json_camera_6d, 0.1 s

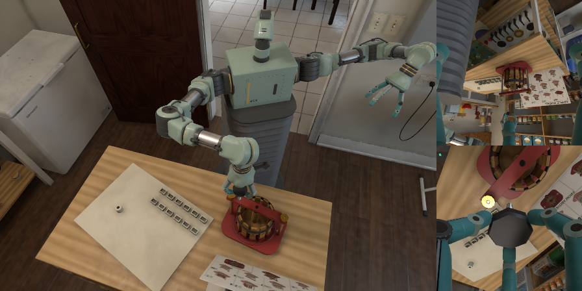R 79 155 1024, 3 59 81, -21 80 -57, 49, tips 0 -31 146, 29 16 146, -29 17 146. L 687 -179 1223, -45 74 50, 82 56 -8, 142, tips 0 82 147, 71 -41 147, -71 -41 147. Base. Camera 1279, -4 -58 -81
{"right": {"position": [0.079, 0.155, 1.024], "rotation": [0.977, 0.155, -0.148, -0.212, 0.795, -0.568], "gripper": 0.049, "thumb": [0.000, -0.031, 0.146], "index": [0.029, 0.016, 0.146], "middle": [-0.029, 0.017, 0.146]}, "left": {"position": [0.687, -0.179, 1.223], "rotation": [0.339, -0.371, 0.864, 0.824, 0.560, -0.083], "gripper": 0.142, "thumb": [0.000, 0.082, 0.147], "index": [0.071, -0.041, 0.147], "middle": [-0.071, -0.041, 0.147]}, "base": [0.000, 0.000, 0.000]}

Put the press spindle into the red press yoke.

{"right": {"position": [0.144, 0.188, 1.060], "rotation": [0.990, -0.132, 0.046, 0.134, 0.799, -0.586], "gripper": 0.034, "thumb": [0.000, -0.017, 0.141], "index": [0.005, 0.006, 0.137], "middle": [-0.005, 0.007, 0.137]}, "left": {"position": [0.687, -0.179, 1.223], "rotation": [0.339, -0.372, 0.864, 0.824, 0.560, -0.083], "gripper": 0.142, "thumb": [0.000, 0.082, 0.147], "index": [0.071, -0.041, 0.147], "middle": [-0.071, -0.041, 0.147]}, "base": [0.000, 0.000, 0.000]}
